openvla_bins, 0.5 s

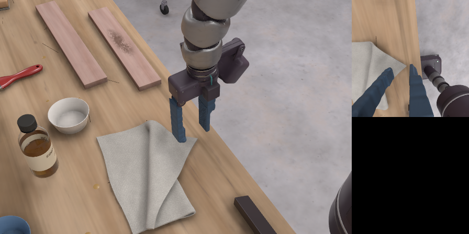R 64 19 966, 6 64 77, 86 -42 29, 54. Camera 783, 1 -67 -74

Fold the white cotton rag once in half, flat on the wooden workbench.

126 149 148 128 128 128 119
